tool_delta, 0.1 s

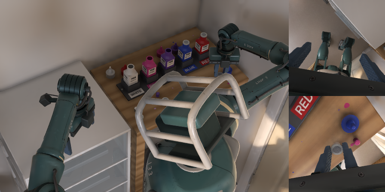R 338 1294 1211, 1 100 0, 100 -1 -1, 25. L -152 1062 741, 0 100 0, 45 0 89, 110. Base. Camera 1336, 2 77 64, 100 -3 0

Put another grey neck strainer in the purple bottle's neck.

R505482462500500500495 B500500500
